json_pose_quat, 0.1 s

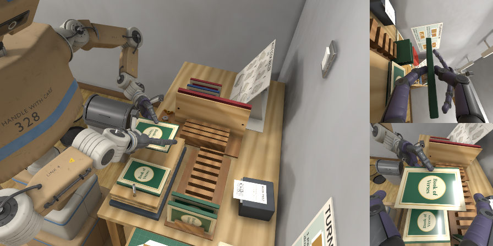R 402 98 239, 4 79 -61, 100 1 8, 126, tips 0 -96 131, 0 93 134. L 396 179 221, 71 -69 11, -17 -1 99, 6, tips 0 10 145, 0 -13 146. Base. Camera 680 -473 914, -19 69 -69, 94 32 6
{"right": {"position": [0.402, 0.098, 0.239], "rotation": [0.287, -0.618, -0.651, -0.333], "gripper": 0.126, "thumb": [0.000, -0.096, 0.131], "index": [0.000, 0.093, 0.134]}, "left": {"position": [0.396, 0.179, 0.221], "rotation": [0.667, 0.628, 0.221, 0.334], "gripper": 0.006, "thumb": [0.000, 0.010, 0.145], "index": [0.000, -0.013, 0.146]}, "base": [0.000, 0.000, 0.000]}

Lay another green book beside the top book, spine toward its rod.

{"right": {"position": [0.401, 0.123, 0.221], "rotation": [0.262, -0.619, -0.656, -0.343], "thumb": [0.000, -0.092, 0.135], "index": [0.000, 0.088, 0.138]}, "left": {"position": [0.396, 0.179, 0.222], "rotation": [0.668, 0.627, 0.221, 0.334], "gripper": 0.000, "thumb": [0.000, -0.016, 0.129], "index": [0.000, 0.029, 0.118]}}
